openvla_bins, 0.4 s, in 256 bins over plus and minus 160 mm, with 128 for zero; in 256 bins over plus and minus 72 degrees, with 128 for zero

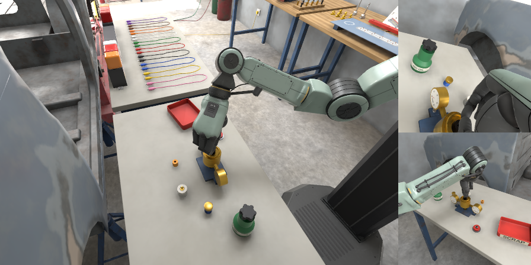R 42 49 683, 0 69 73, -47 64 -61, 0, tips 22 47 129, 25 63 131, 8 52 90, -13 48 80. Camera 642, 0 -69 -73

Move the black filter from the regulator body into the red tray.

128 128 128 128 128 128 24 128 117 128 126 142 128 128 128 128 128 128 128
